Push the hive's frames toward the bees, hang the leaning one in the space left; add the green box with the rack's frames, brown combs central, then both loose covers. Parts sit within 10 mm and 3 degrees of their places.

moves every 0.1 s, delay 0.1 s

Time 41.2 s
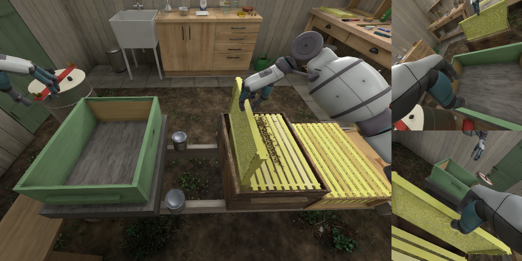C549 R553601372492600500400492497007t523540653i524579654m509556578e637586287 L363583361500600500419500442059t522482653i530403655m506403654e332553240 E500549

R500499500
hold
hold
R499499499
R499499499500500501500
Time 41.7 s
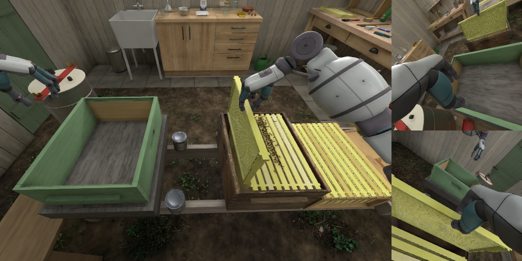C549 R553601372492600500400492497007t522540653i524579654m509556578e637586287 L363583361500600500419500442059t522482653i530403655m506403654e332553240 E500549

R500500500
R501504500500500500500
R500508500500500498500
R500512500499500498500
R499513500499500498500
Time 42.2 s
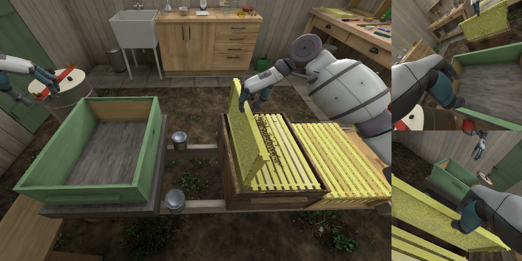C549 R553603372492600500400492497007t522540653i524579654m509556578e637587286 L363583361500600500419500442059t522482653i530403655m506403654e332553240 E500549

R500517500e501503496
R500520500e501504495
R501520499
R500518499
R499510500
